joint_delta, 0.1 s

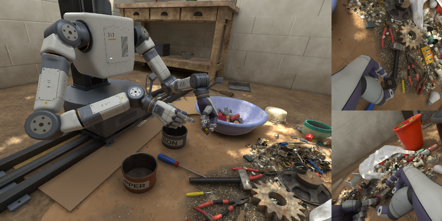R joints 18 33 -50 122 -22 -58 134, 546 -63 275, 60 70 -39, 77 -64 3, 34, tips 15 13 124, 15 80 125, 6 44 75, -10 40 66, -21 39 60. L joints 33 13 -34 93 30 -78 110, 613 8 213, 16 -83 -54, -54 -53 65, 11, tips 15 -28 124, 15 -63 125, 6 -45 63, -10 -42 56, -22 -41 51. Torso joints 40. Base. Camera 764 -627 577, -45 79 -42, 86 51 5

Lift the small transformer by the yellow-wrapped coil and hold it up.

R501500500501502498499501t500500500i500500500m500500500r500500500l500500500 L500493520527531451547489t504468487i506531486m500500500r500500500l501501501 T499
